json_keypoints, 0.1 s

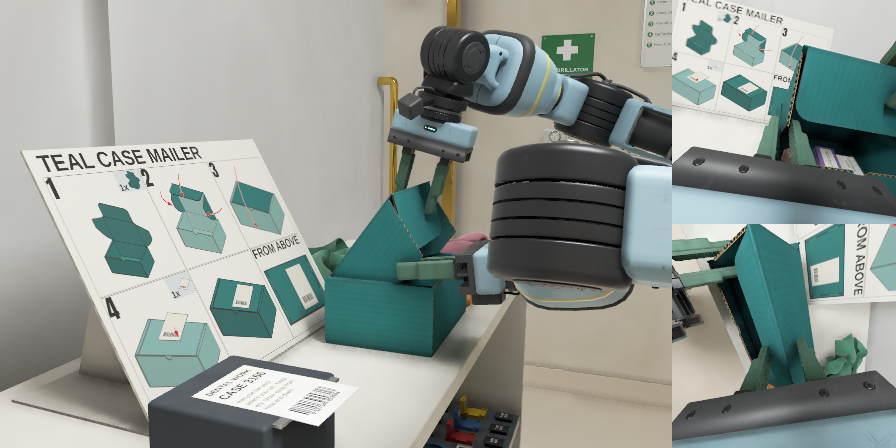R 613 -121 181, 25 -2 -97, 97 -4 25, 36. L 588 3 110, 99 -6 -14, -7 -100 -2, 16. Base. Camera 399 792 295, 34 -93 -16, -94 -34 0
{"right": {"points": [583.0, -117.6, 296.7, 585.7, -119.5, 173.5, 640.3, -121.6, 187.7]}, "left": {"points": [469.6, 10.5, 126.1, 587.1, -15.0, 109.3, 589.5, 21.1, 110.1]}, "base": [0.0, 0.0, 0.000]}

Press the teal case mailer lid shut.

{"right": {"points": [567.8, -116.9, 284.9, 582.0, -119.7, 162.8, 632.5, -121.6, 180.5]}, "left": {"points": [440.0, 20.2, 144.0, 554.9, -5.2, 114.3, 557.9, 30.7, 117.2]}}
